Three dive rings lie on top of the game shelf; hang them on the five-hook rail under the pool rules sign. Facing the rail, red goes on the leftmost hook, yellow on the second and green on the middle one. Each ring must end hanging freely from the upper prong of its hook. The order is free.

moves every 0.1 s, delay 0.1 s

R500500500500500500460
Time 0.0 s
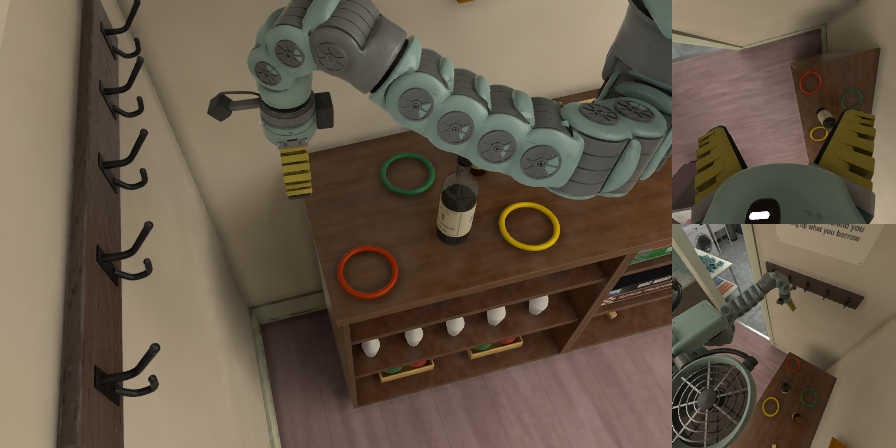C554 R476639386494600504484495599087e516596369

R498503503502500500460
R494509508505500499460
R488517515507500498500
R481523522509500499460e483513512
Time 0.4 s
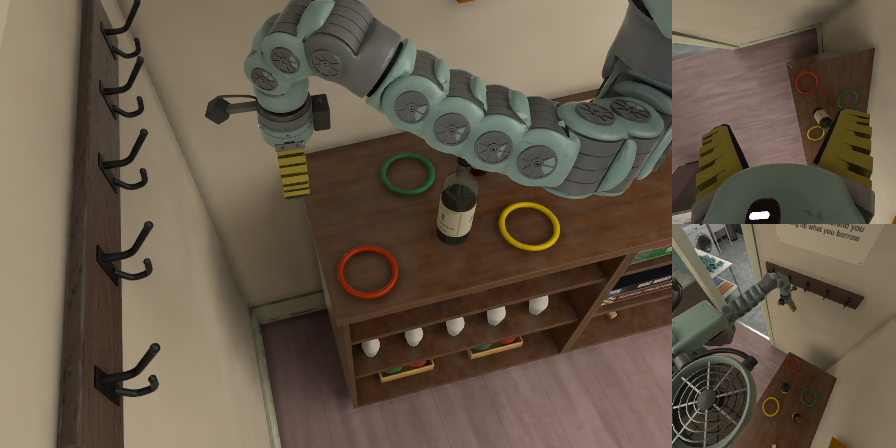C554 R475640387494600507484492598084e515597370

R476529529508501500500
R472534533506502502500e479517528
R471534536502502506500e483522534
R470535536499502509500e487525538
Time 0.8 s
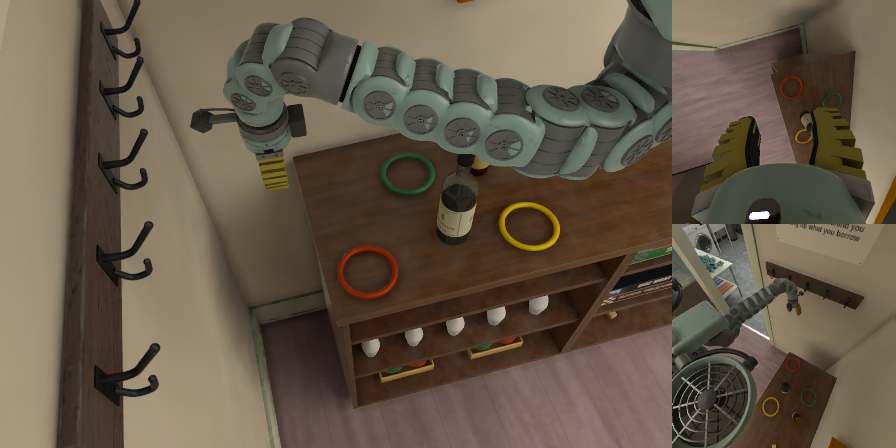C554 R464653400495598518485481597050e507601377

R473535536497502511500e492525540
R474535534495502513500
R475534533494502515500
R477535534493503518500
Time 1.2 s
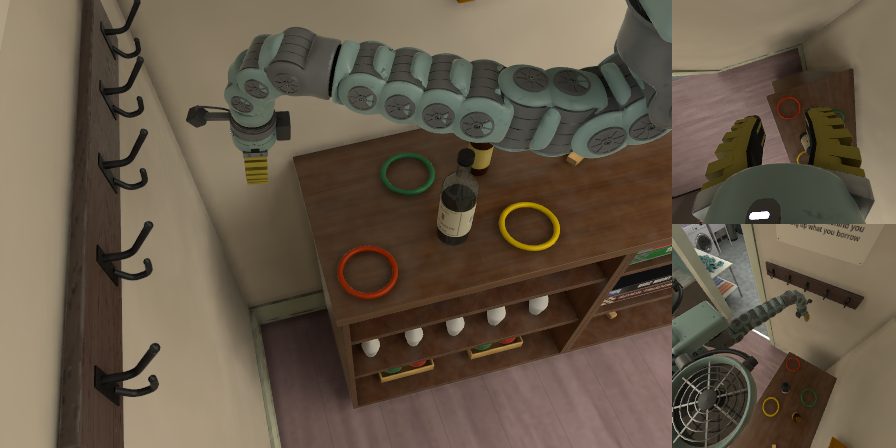C554 R454667414482597515490483598046e503611393

R479537533493503520500e509529536
R482536532494503521500e510525533
R486536529494503521500e511526529
R491535526495504521500e512525523
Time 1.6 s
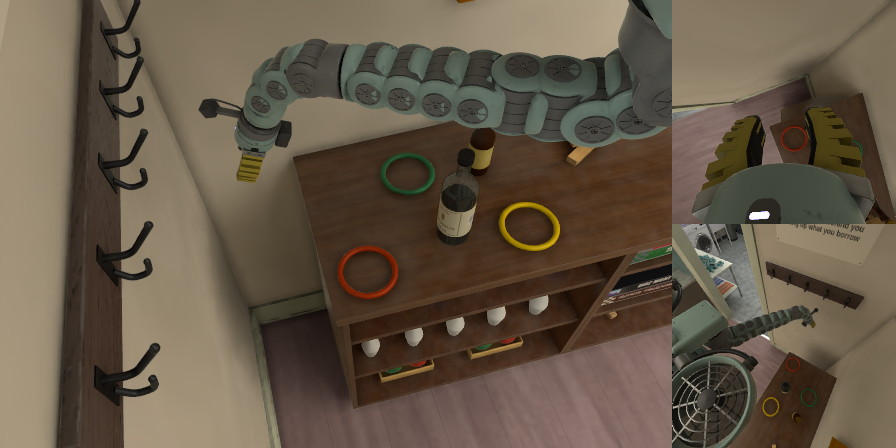C554 R447682426458591507497491600046e506623408

R495534526496505521500e515527522
R499532525498506522500
R505536523498507520500
R509532523500508519500
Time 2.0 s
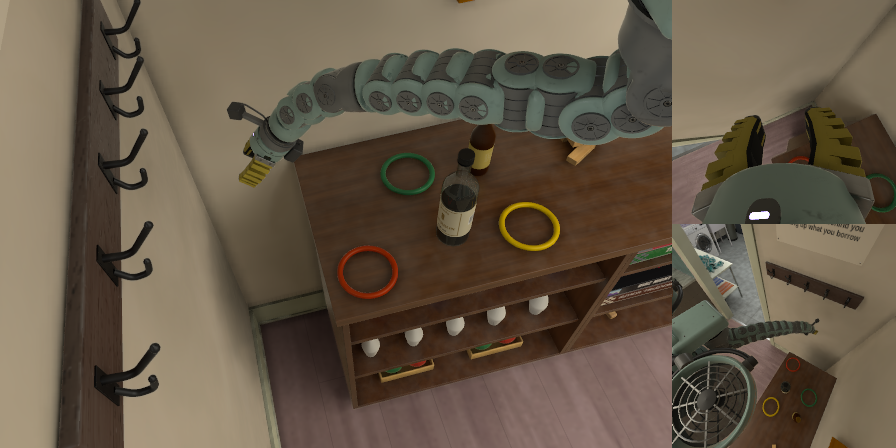C554 R446696436435576507506496600046e512635417

R512531518500508517500
R513526514500508515500
R514521510500507512500e528544496
R514518509501506509500e523538491
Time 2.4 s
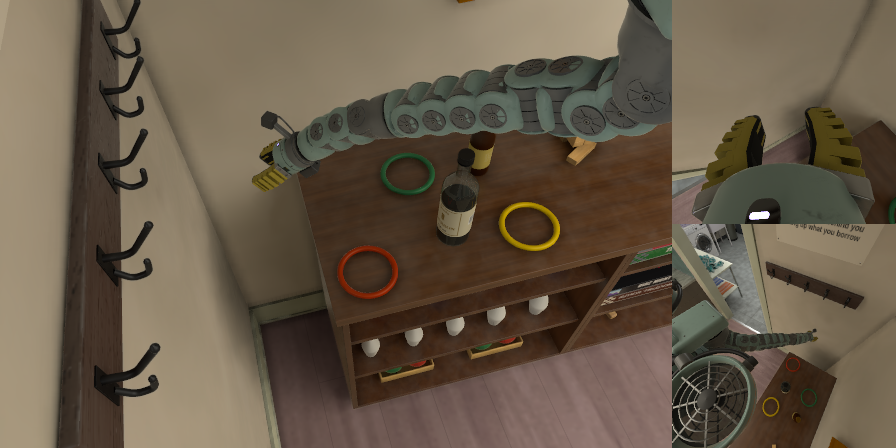C554 R450707442422561514517499599046e523653422

R515517507501506508500e520535488
R516517506502506507500
R517514506502506506500
R516512504502506505500
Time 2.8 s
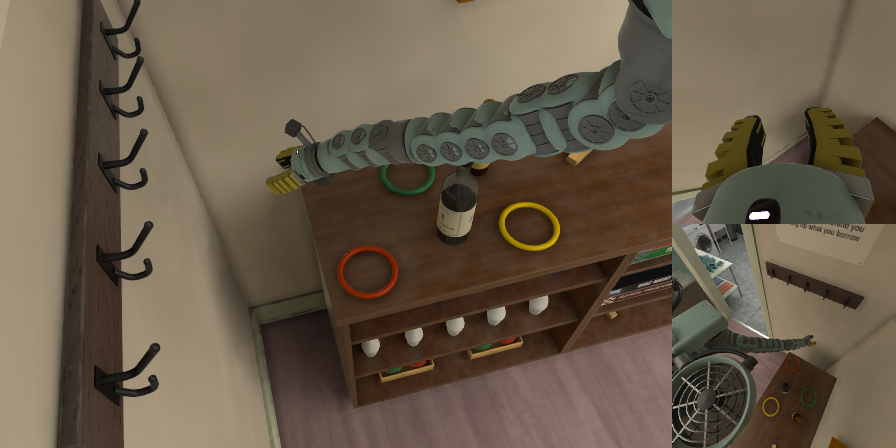C554 R457714446417552522525500597046e531666418

R517513504501506504500
R517512503501506504500
R519512505501507504500
R525515503501508503500e521520488
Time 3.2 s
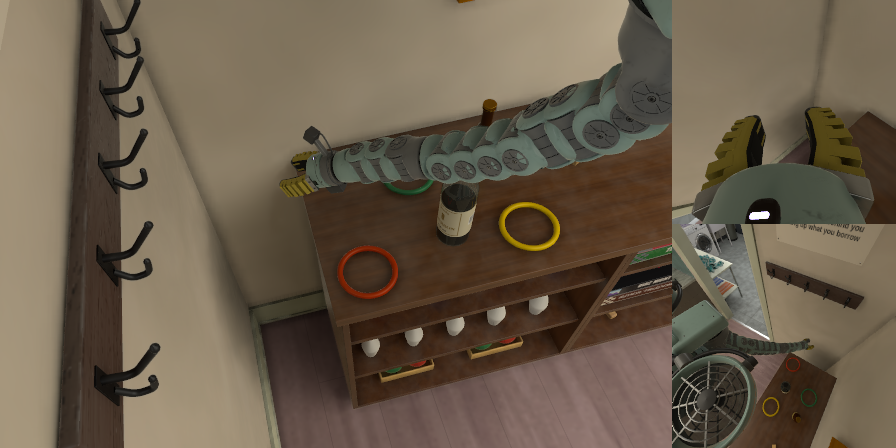C554 R463719447417547530533500594046e538674414

R529515504502509503500e523519486
R531514502502509503500e525517485
R541517503502512501500e530521479
R551518504500515499500e536521475
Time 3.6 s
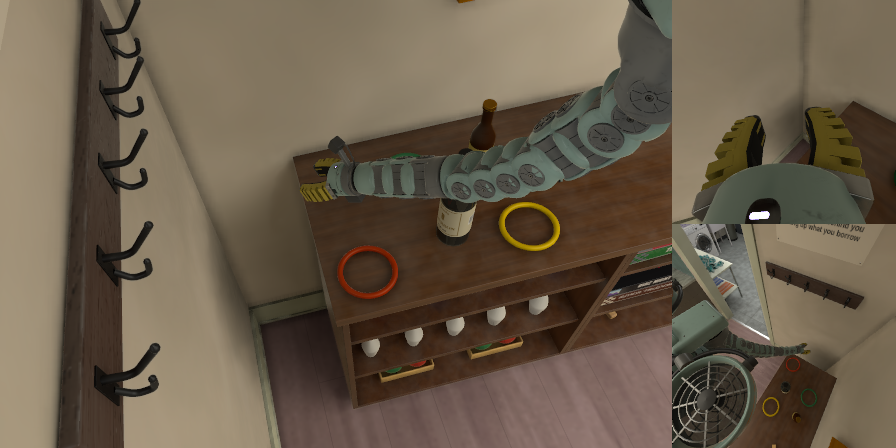C554 R475725449419543541545499589046e546681409

R546513504499513497500e535517482
R536507503500508497500e531511494
R527502504500507498500
R527503504499507498500
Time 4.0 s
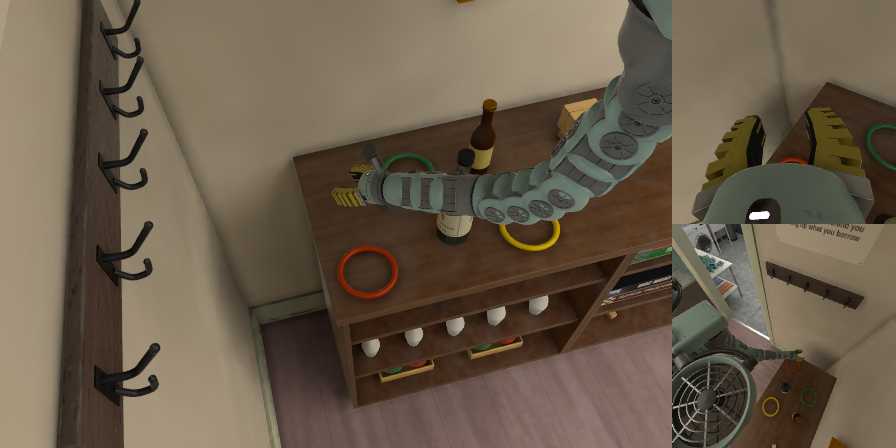C554 R492731450428546552558498582046e560688402

R531504505498507496500
R537505506496507495500
R535505507495506495500
R527503507495504496500
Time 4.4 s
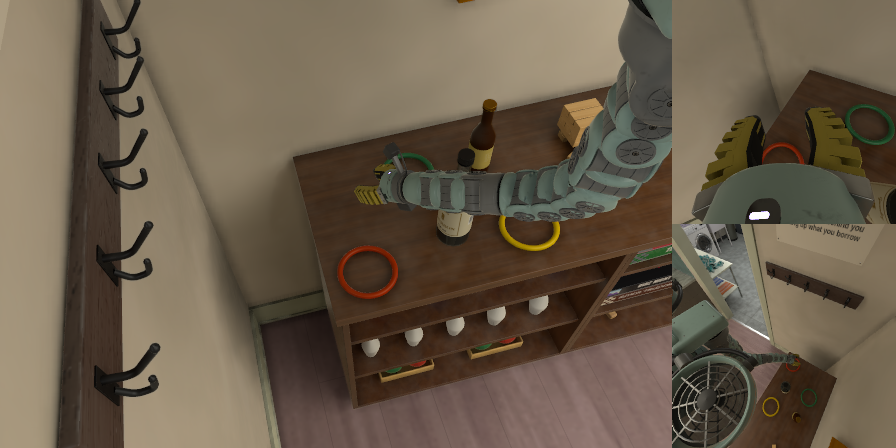C554 R505733451436553556565499576046e571689404

R515501505496502498500
hold
hold
hold
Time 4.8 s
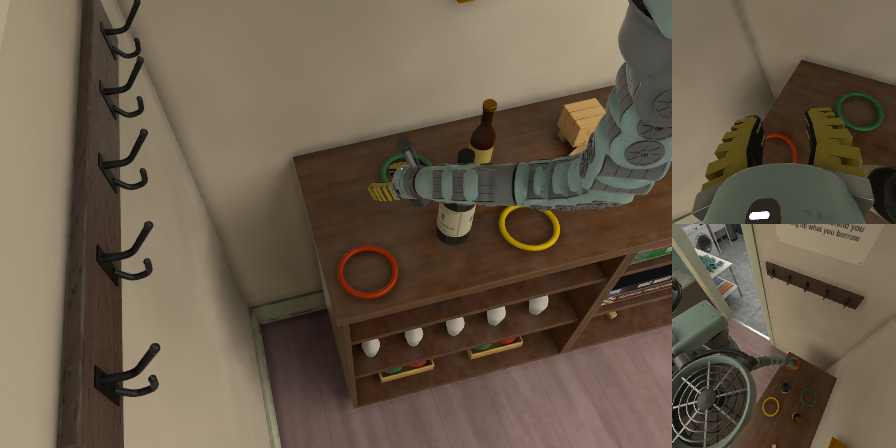C554 R511734452439557555567501574046e578687408

hold
R500501500
R500504500e500504501
R500509500e500509501
R500515500e500515501
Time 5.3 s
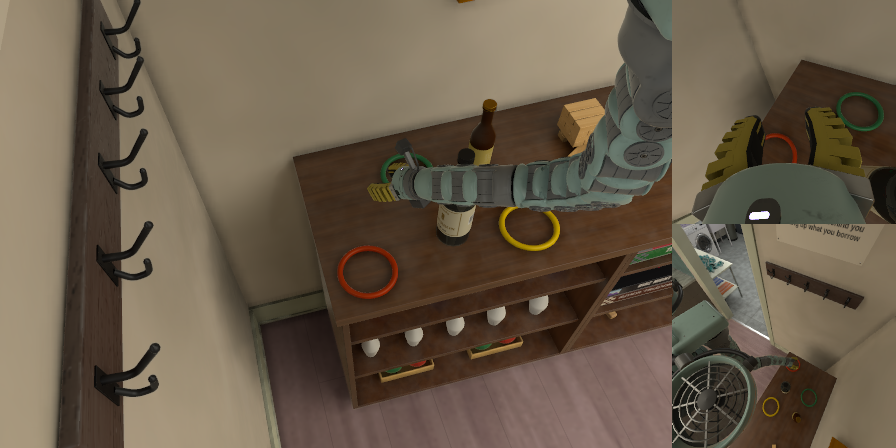C554 R511735452439557555567500574046e577687407

R500519500e500519500
R500523500e499522499
R500526500e497524498
R500526500e498523498
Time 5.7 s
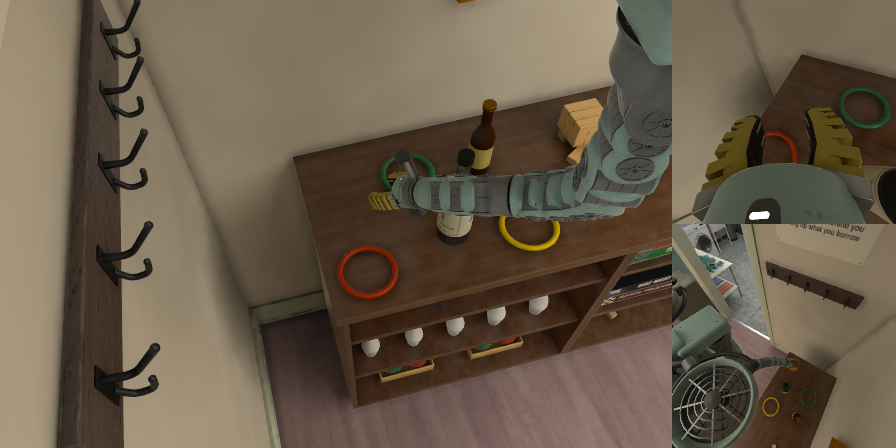C554 R511743452439557555567501574046e577695407

R501523500e499522499
R501520500e501520500
R500520500e500520500
R500520500e500520500
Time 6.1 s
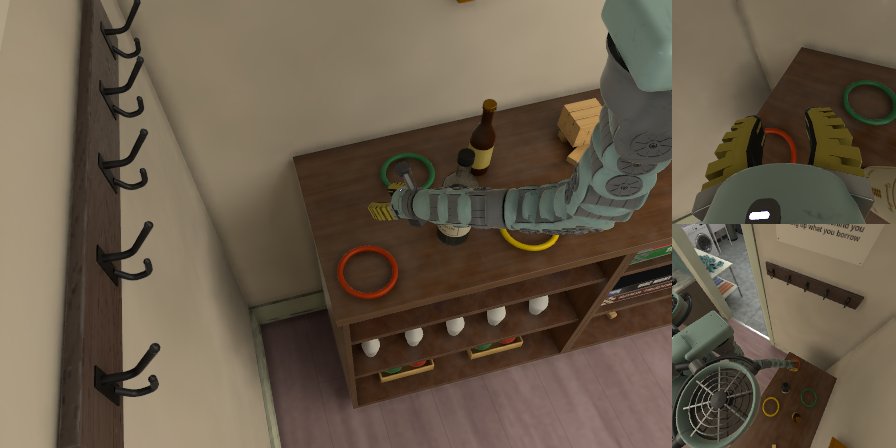C554 R511752453439557555567501574046e576704407

R500519500e501520500
R501521500e501521500
R500522500e500521500
R500521500e500521500
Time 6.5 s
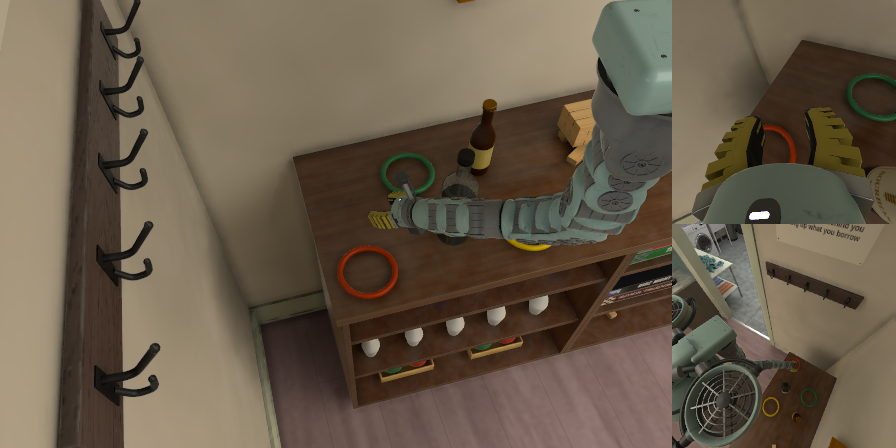C554 R511761453439557555567500574046e576712407

R500519500e501520501
R501520500e501520501
R500520500e500520500
R499520500e499520500
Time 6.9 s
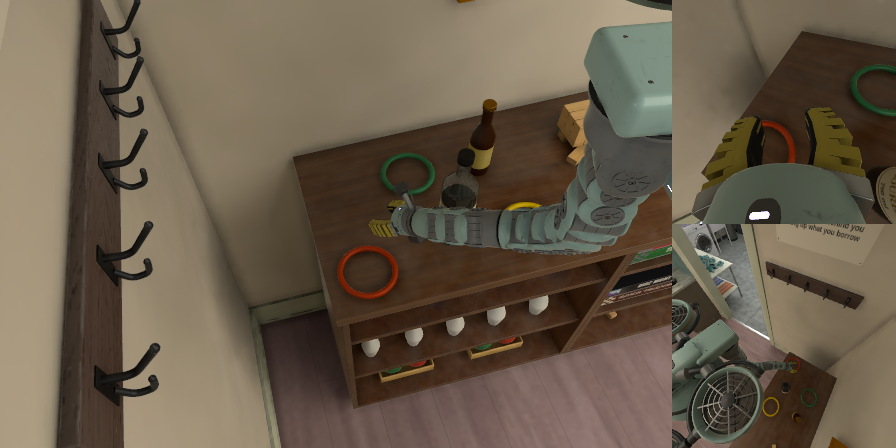C554 R511769453439557555567500574046e577720407

R500520500e500520500
R500519500e500520500
R500521500e500521500
R500522500e500522500
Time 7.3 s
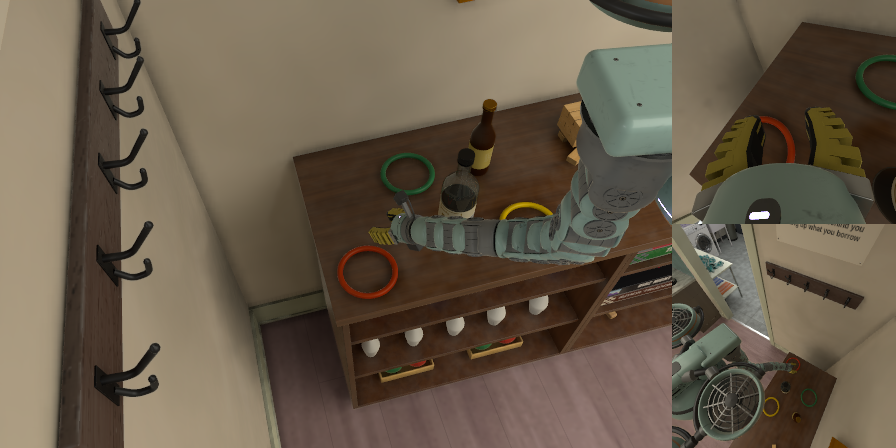C554 R511777453439557555567500574046e576729407

R500522499e500522500
R500520500e501521500
R500521500e500521500
R500521500e500521500
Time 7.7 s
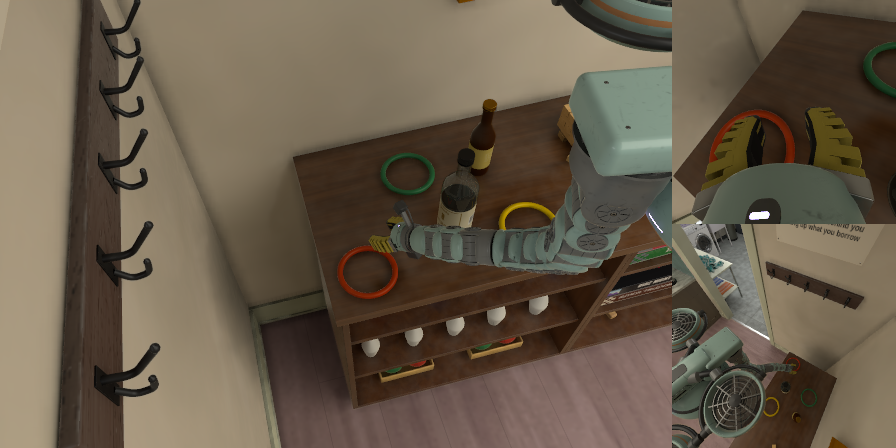C554 R511786453439557555567500574046e576737407

R500521500e500521500
R500520500e500521501
R500520500e501520501
R500517500e502519502
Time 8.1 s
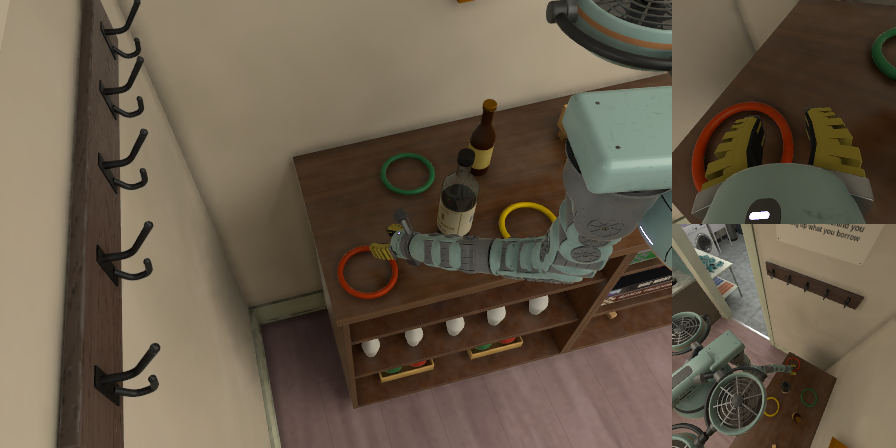C554 R511795452439557555567500574046e576746407

R500513500e503516502
R500507500e502510502
hold
hold
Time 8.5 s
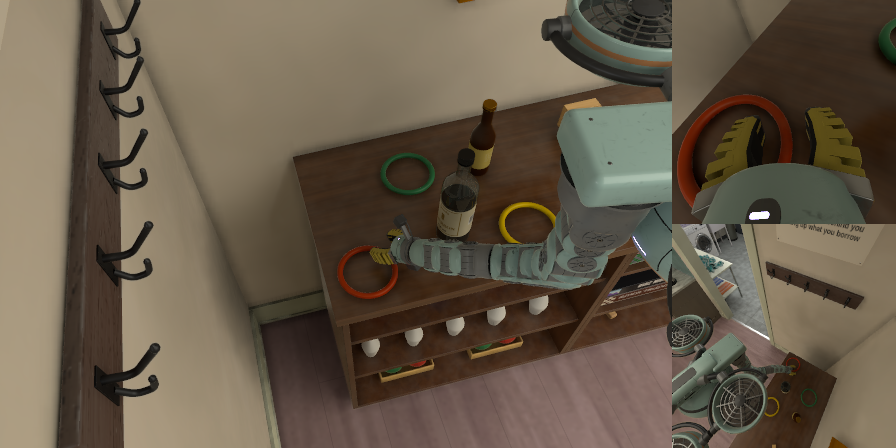C554 R511799452439557555567500574046e578752408

R500501500
hold
hold
R500501500
R500503500500500499500
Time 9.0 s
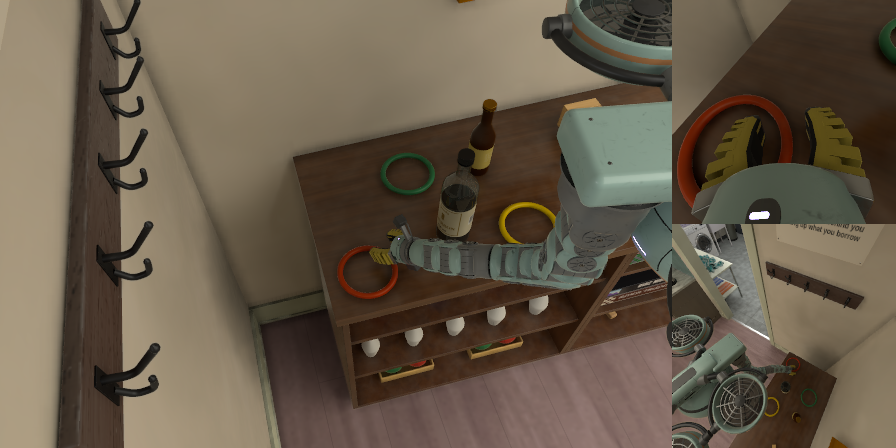C554 R511799452439557555567501574046e577752408

R501504499
R501504498
R502505499500500500488
R501506500
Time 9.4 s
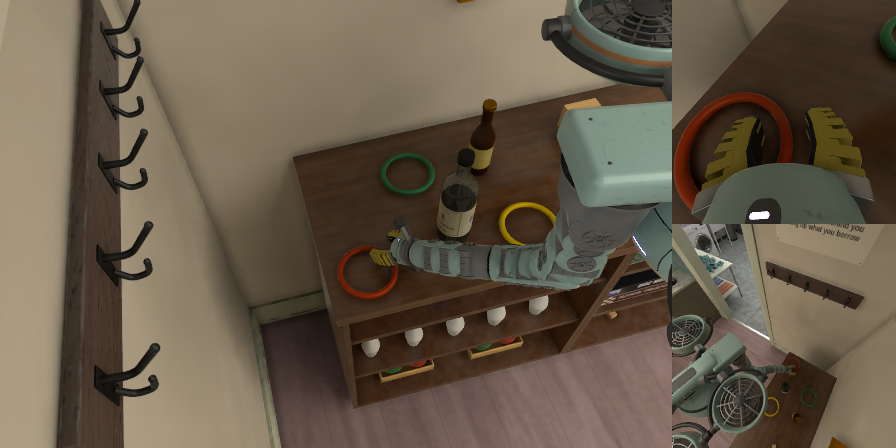C554 R511800452439558555567500574046e577753407

R500506500
R500506500
R501507500
R501508499
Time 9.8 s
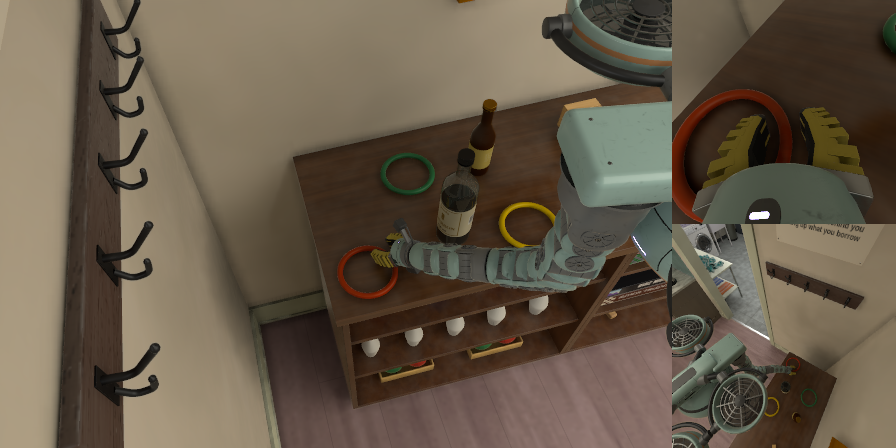C554 R511802452439557555567500574035e576754406

R500507499
R500506500
R499505500
R500506500
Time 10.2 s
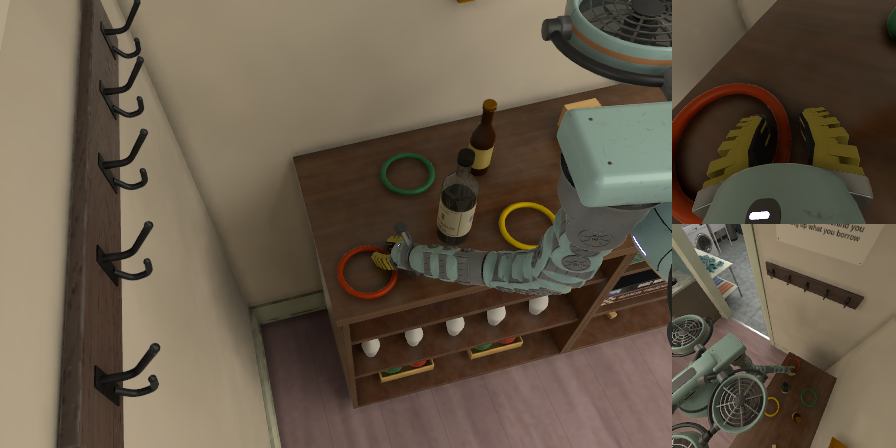C554 R512805452439558555567500574035e574755404

R500500500
R500500500500500499497
hold
hold
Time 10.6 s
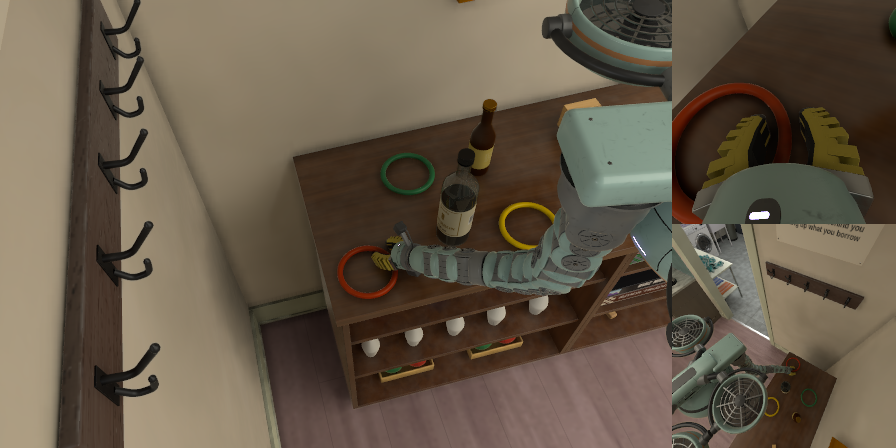C554 R511805452439558555567500574035e574755405

hold
hold
R501503501500501500490
R500505501500501500465
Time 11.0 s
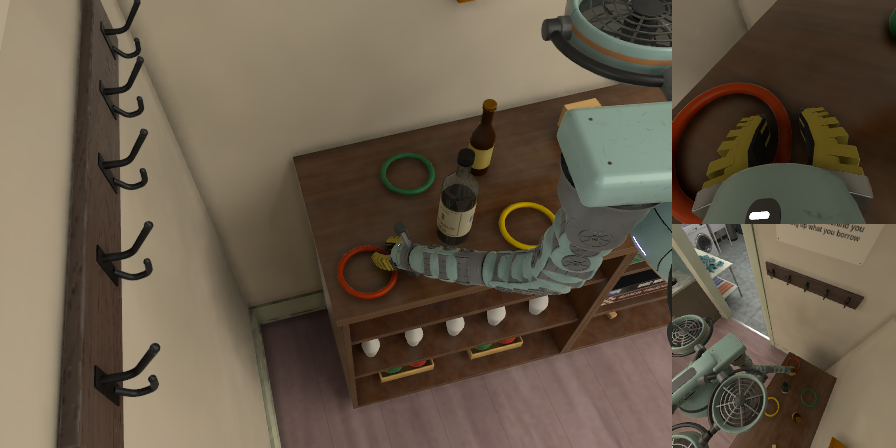C554 R511805452439558555567500575034e574755405

R501506501
hold
hold
R502506503
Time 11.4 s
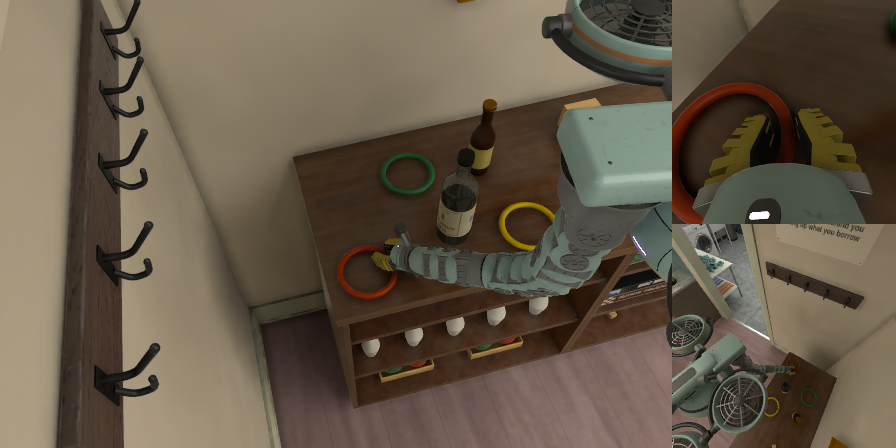C554 R511805451439557555567500574022e574756404

hold
R504505504
R504501504501501498500
R503496504503500497500
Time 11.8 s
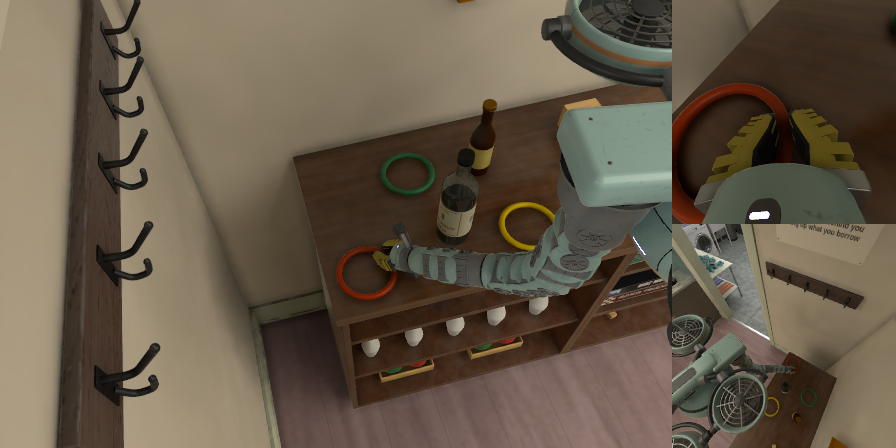C554 R511805451439557555567501574012e574756404

R502486503508500493500
R497476500513500489500
R495473496515500486500
R495473494516500486500
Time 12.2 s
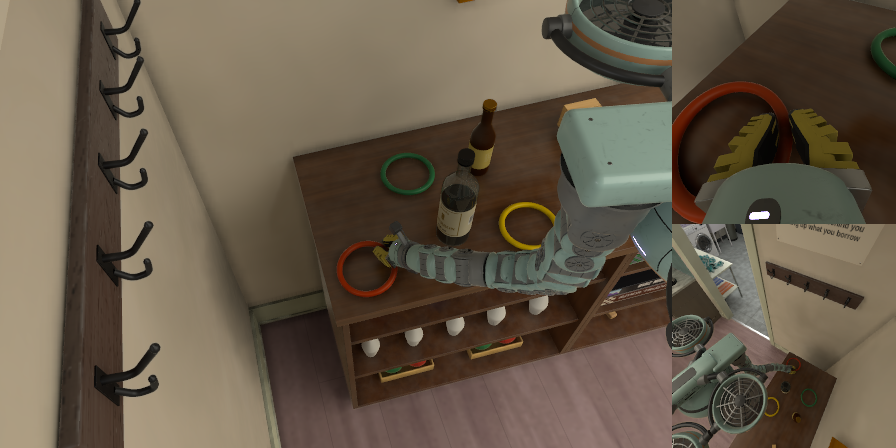C554 R511799452445557562566484573011e575754404

R494474493516500486500
R491474492517500486500
R490476491517500486500
R489476489516500486500
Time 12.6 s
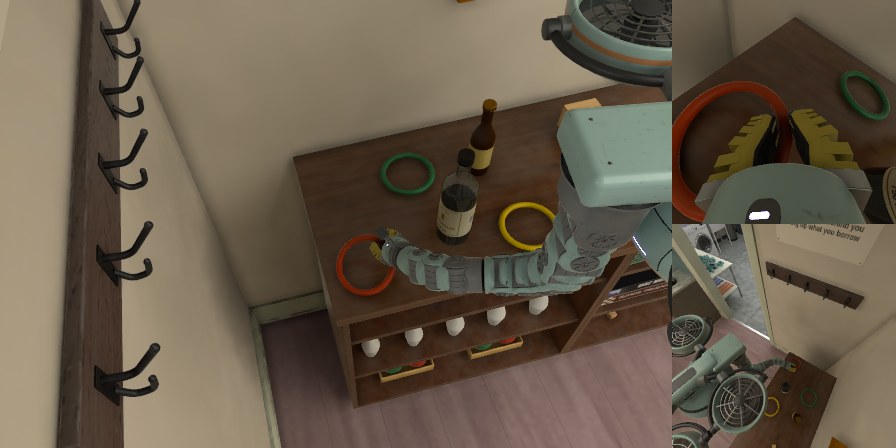C554 R509789449456551574560455566011e571752401

R488477487516500486500
R489480487515501487500
R493488491510501491500
hold
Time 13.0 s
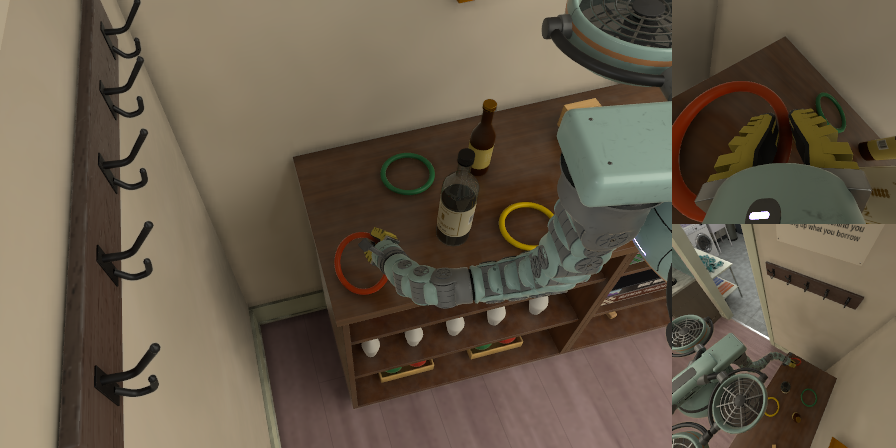C554 R504781444465542584550433555011e564751396

hold
hold
R497496498502500499500
R495492495504500496500
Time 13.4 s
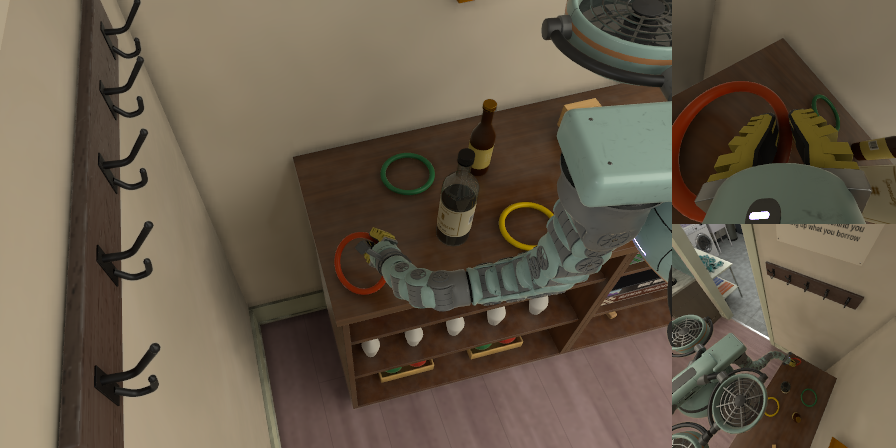C554 R504780444466541585549431553011e562751395

R492488492507499493500
R491486490510499492500
R487478486512497493500e489495494
R484471482511493496500
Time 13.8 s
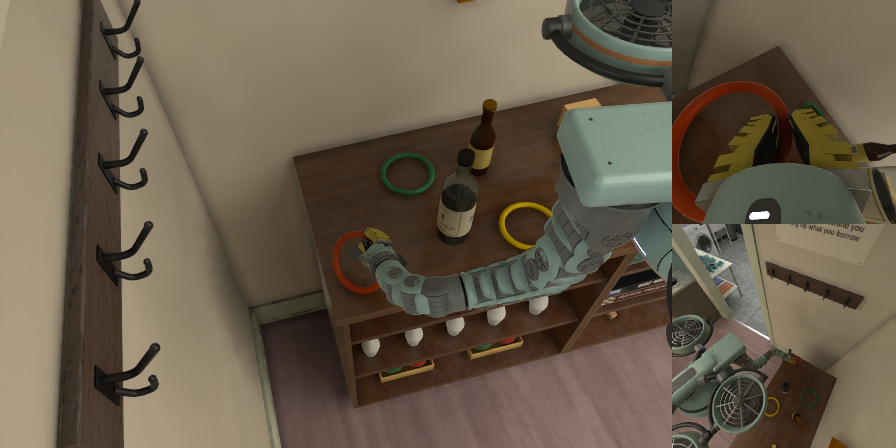C554 R501775440469535588541421545011e558750393

R482470481508488500500
R482475482505484505500
R482479482503482508500
R483481482502482509500
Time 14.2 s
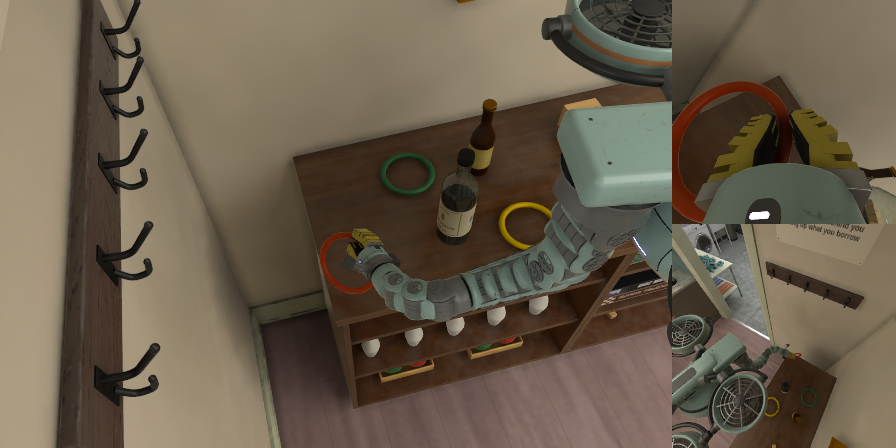C554 R494765433456526586535417543011e559748392

R484482482501482510500
R485483483501483510500
R485483482500482510500
R485483481500482510500
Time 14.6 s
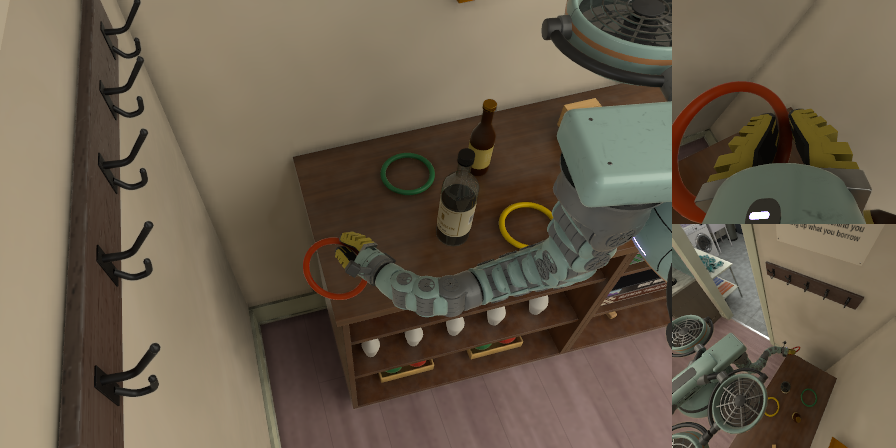C554 R487756425431515571534421551011e564748395

R487483480500482510500e508497511
R487483480499483510500e506496511
R487481480499483510500
R486480480499483510500
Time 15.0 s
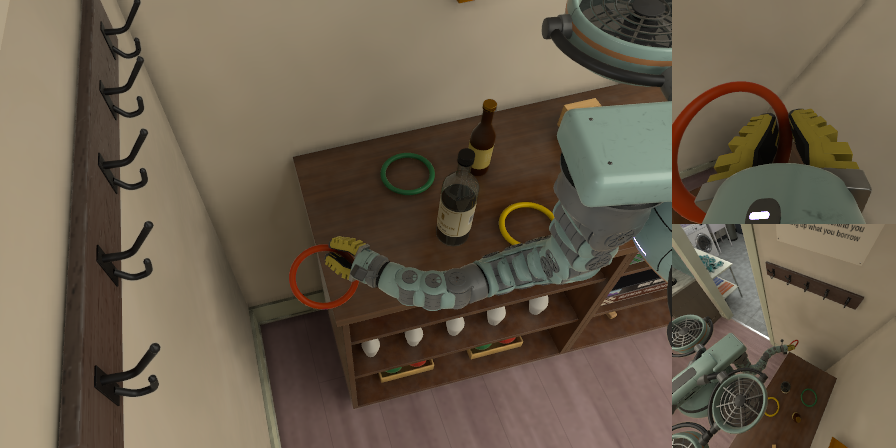C554 R482749417414505551531426560011e567747399

R487479479499482510500
R487477478498483510500
R487475477498483510500
R487473476498483511500
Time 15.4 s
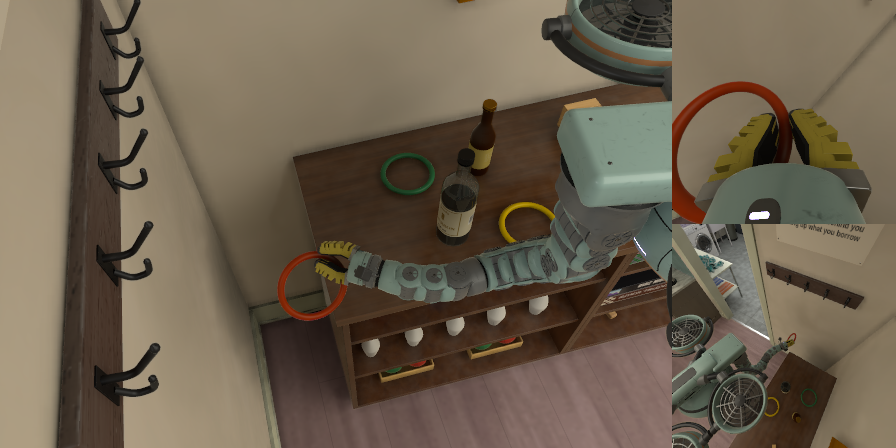C554 R476740408405493530526431568011e567746401

R488472474497482511500
R489470473497482510500
R489467472497482510500e487495501
R489464471497483510500e483489507
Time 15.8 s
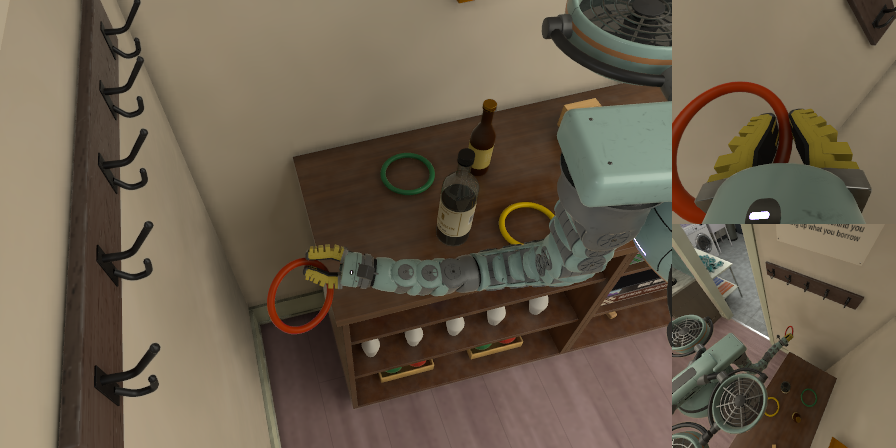C554 R472729397402479507518437575011e564746400

R489460469497483510500
R490456468497483509500
R491453467497483509500
R492452467496484508500
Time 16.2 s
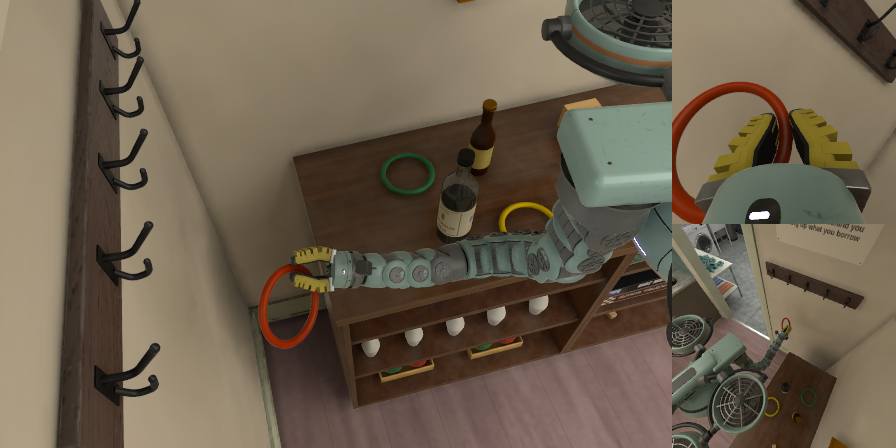C554 R467712385407467485508441581011e556739404

R493452467496485507500
R495452468497486505500
R496451468498487505500
R496451469497488504500
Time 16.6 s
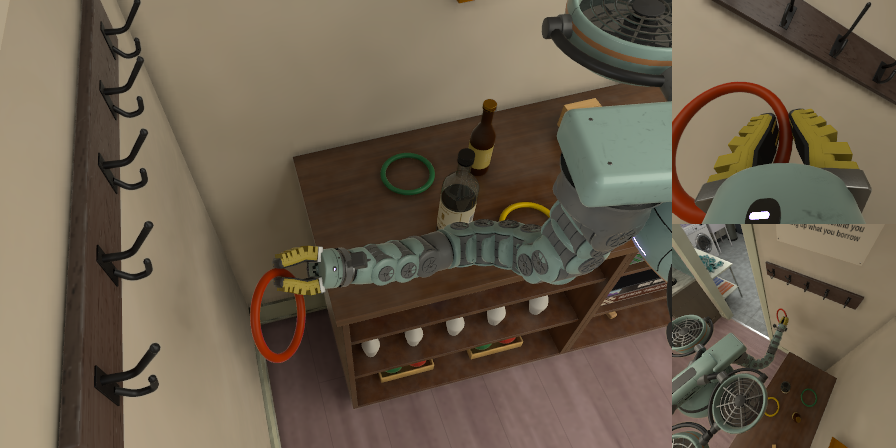C554 R465693371415458468496445583011e546728405

R497451470497488503500
R498451470498489502500
R499451470498490501500e474482480
R499452470498490500500e473483476
